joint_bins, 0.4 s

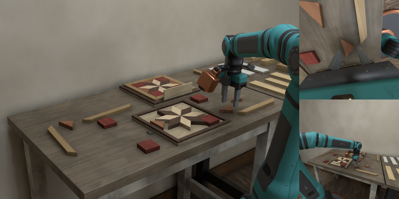R joints 25 -20 125 1 75 -120, 407 -161 47, 0 1 -100, -100 -8 0, 49. Base. Camera -562 841 615, 78 -50 -38, -54 -84 0

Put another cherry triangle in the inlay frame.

128 128 128 128 128 128 113 128 128 128
